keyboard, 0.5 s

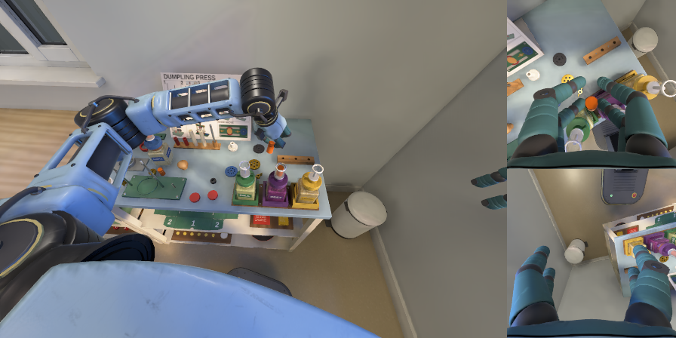R 408 218 98, 0 100 0, -95 0 31, 112, tips 19 -66 131, 19 66 131, -19 66 131, -19 -66 131. L 66 377 395, 27 89 38, 81 0 -58, 14, tips 18 15 131, 19 -15 131, -19 -16 131, -19 16 131. Base. Head 18 54. Camera 631, 0 81 59, 100 0 0

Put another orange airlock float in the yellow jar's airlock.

L> d80 r26 s53 i10 e12 l9 middle 0 2 -2
